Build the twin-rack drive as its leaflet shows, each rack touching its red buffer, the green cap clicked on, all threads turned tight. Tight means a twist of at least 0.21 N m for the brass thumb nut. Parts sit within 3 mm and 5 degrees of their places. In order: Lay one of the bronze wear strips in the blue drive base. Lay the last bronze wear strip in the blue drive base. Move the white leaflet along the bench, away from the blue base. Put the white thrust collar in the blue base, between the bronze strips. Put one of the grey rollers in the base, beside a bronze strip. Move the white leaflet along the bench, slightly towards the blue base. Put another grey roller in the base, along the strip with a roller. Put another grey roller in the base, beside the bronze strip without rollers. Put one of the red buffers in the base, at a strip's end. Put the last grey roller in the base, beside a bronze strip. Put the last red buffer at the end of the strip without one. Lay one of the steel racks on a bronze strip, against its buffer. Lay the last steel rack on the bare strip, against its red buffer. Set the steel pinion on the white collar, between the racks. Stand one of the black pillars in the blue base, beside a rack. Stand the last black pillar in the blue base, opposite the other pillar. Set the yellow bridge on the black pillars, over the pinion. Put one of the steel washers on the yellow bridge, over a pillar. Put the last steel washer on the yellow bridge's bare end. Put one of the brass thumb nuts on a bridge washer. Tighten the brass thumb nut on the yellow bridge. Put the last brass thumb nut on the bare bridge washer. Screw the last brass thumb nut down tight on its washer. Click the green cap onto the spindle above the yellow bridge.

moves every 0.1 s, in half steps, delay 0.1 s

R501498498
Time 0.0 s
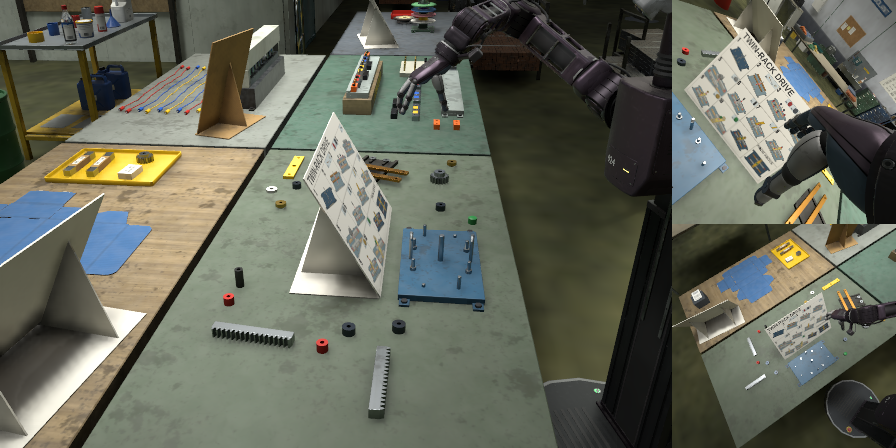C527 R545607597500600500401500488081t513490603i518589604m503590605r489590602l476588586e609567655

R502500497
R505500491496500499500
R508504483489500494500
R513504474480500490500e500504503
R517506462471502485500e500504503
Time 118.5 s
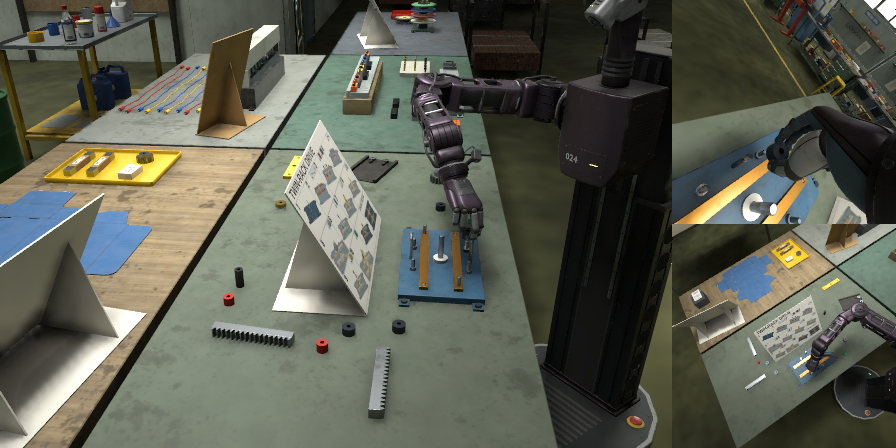C527 R565661540501600501536501407019t513523605i520555606m505555605r492535552l482533547e554610626

R506554487t501504499m500499500e501528483
R504534495i499496499m500500499e501512493
Rt501503499r500500501l500500501
R503502500t501503499i499497499m500501500r500500502l500500502
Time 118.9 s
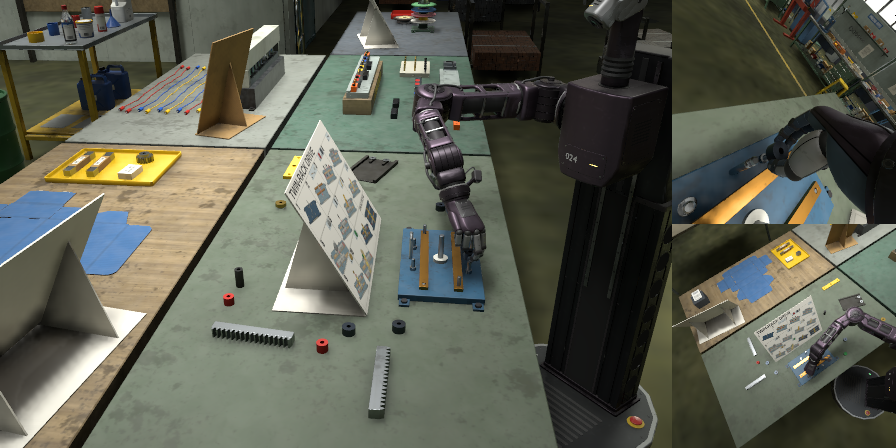C527 R565669538500600500537500407020t513522605i520555606m505555604r492535551l482533546e555613624

hold
Rt501504499m500499500
Rt501506499i499495499
Rt501507499m500498500r500500499l501500499
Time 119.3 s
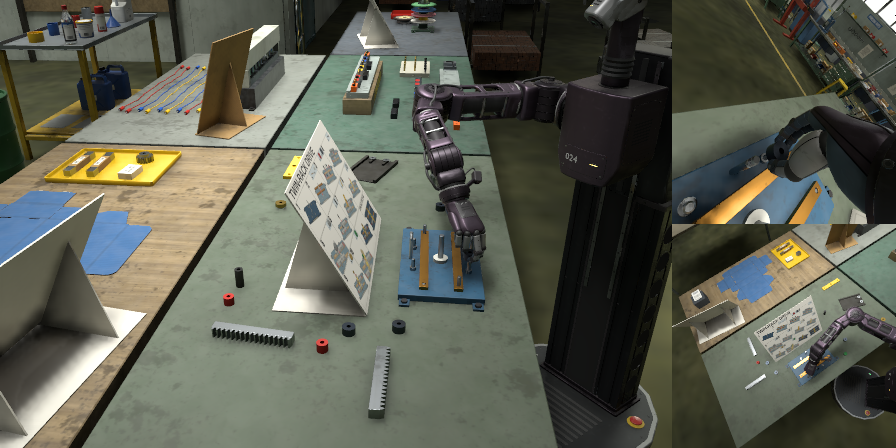C527 R565669538500600500537500407020t513522604i520555606m505555605r492535552l482533548e555613624

R503500500r500500498l501501498
hold
Rt500505499
R501500498t500504499i500496499m500500499
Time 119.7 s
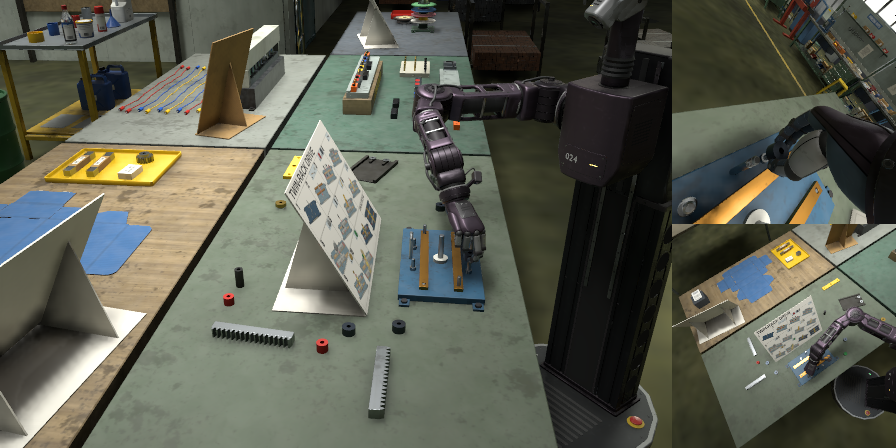C527 R565669538500600500537500407019t513523605i520555606m505554605r492535551l482534546e555613624

Rt500503499r500500501l500499501
hold
Rt501503499i500497499m500500501r500500502l500499502
R506500499499498502500t501505499i499496499
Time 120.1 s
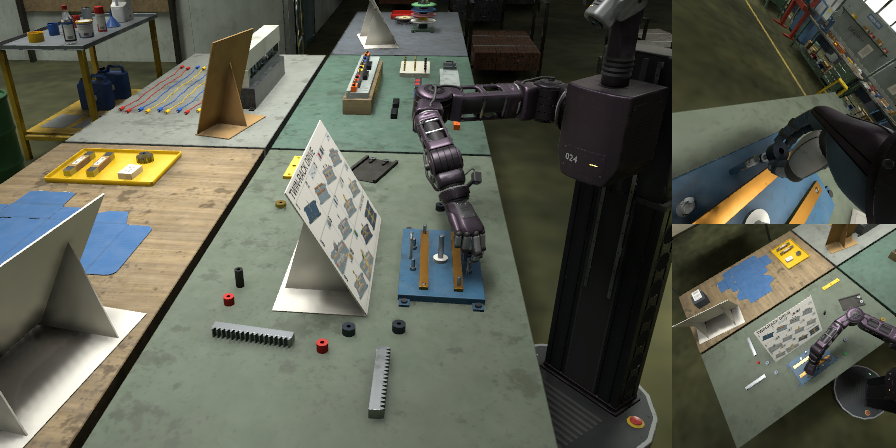C527 R565669538500600500537500407020t513522604i520555606m505555605r492535552l482533547e555613624

R506502499498498503500t502506499m500499500
R504504498498500506500r500500499l500501499
R504504498498500506500t501505499
R504506498498500503500t501504499
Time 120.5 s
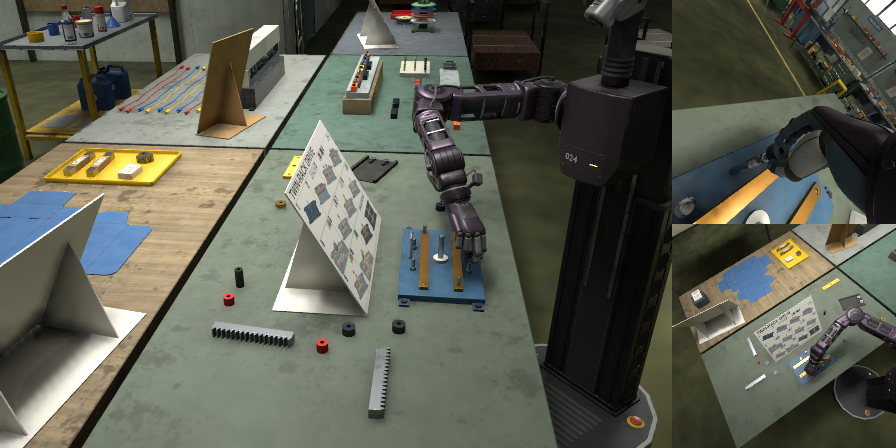C527 R565670538497600498537499407020t513523604i520555606m505555605r492535552l482534547e555613624

R503506500
R503508500
R503506500
R503504500
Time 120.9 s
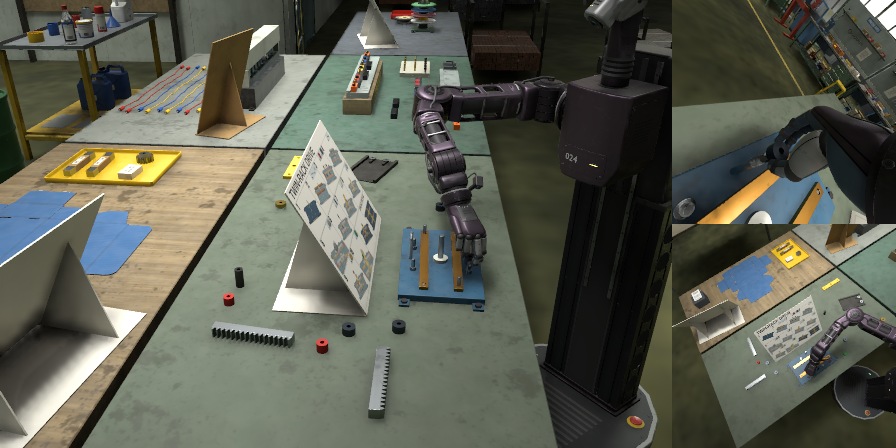C527 R565671538497600498537499407020t513522604i520555606m505554605r492535552l482534547e554614624

hold
Rt501505499
hold
hold
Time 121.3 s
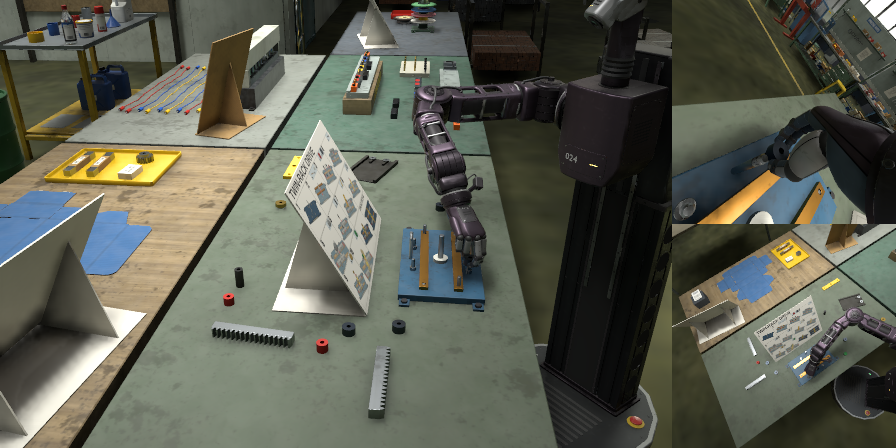C527 R565672538497600498537499407020t513522604i520555606m505554605r492535552l482534547e554614624

R503506500
R503512500501500498500t500504499i500497499
R503518500500500497500t500501500i500499500
R503516500t500499500i500501500m500501500
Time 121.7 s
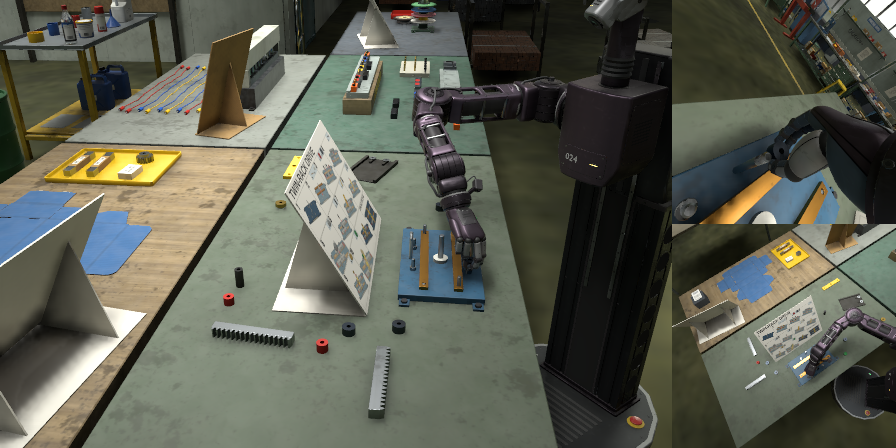C527 R565674538498600498537499407020t513522604i520555606m505554605r492535552l482534547e554616624

R503510500t500497500i500503500m500504500
R503502500500498500500t501495500i500505500m500506500
R503500500t500492500i500509500m500508500r500500502l500500501
Rt500495500m500506500
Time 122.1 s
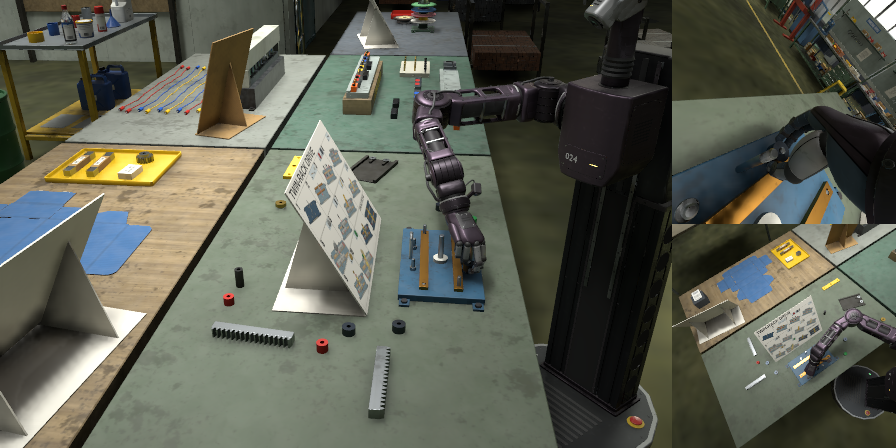C527 R565675538499600497538498408032t513517604i520561606m505561605r492534552l482534547e554617624

Ri500504499m500504500l500500501
Rr500500502l500500501
Rl500500501
R503494500502500501500t500501500i500499500m500499500l500500501
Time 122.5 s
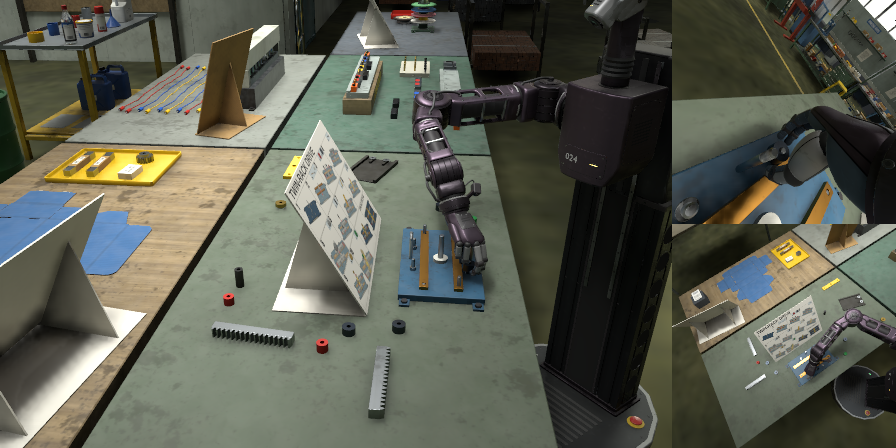C527 R565675538499600497538498408038t513514604i520565605m506565605r492534555l482534548e554617624

R503486500506500502500r500499501l501499502
R504468498510500503500
R504448495516500505500
R504434495521500506500
